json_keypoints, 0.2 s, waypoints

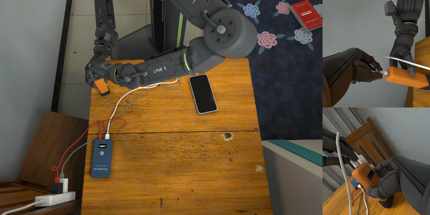R 356 260 730, 12 97 -20, 99 -12 3, 30, tips 13 18 105, 21 60 105, 5 60 106, -9 36 47, -19 35 43. L 359 272 802, 55 -19 -81, -17 93 -34, 0, tips 12 -36 105, 20 -49 105, 4 -41 105, -8 -34 50, -18 -33 45. Base. Camera 364 714 1551, -17 -29 -94, -85 53 0
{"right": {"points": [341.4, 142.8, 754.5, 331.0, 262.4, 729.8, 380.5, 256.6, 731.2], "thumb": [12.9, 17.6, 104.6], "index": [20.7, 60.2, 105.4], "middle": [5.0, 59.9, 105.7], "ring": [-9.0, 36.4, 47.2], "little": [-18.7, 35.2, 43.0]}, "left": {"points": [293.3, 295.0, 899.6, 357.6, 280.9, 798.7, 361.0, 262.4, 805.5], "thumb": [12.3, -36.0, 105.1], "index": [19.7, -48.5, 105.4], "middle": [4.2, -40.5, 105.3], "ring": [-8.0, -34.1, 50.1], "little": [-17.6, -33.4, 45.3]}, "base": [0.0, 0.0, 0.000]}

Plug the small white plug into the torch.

{"right": {"points": [341.6, 143.2, 754.3, 338.6, 261.9, 729.8, 373.1, 257.9, 730.8], "thumb": [12.9, 27.5, 102.6], "index": [20.2, 55.0, 104.4], "middle": [4.9, 55.7, 104.6], "ring": [-9.1, 36.6, 46.9], "little": [-18.3, 35.1, 43.9]}, "left": {"points": [293.5, 294.9, 899.6, 357.7, 280.9, 798.7, 361.2, 261.9, 805.6], "thumb": [14.3, -51.0, 100.1], "index": [18.6, -42.6, 103.5], "middle": [4.2, -34.8, 102.4], "ring": [-8.0, -34.2, 48.8], "little": [-17.6, -33.3, 43.6]}}
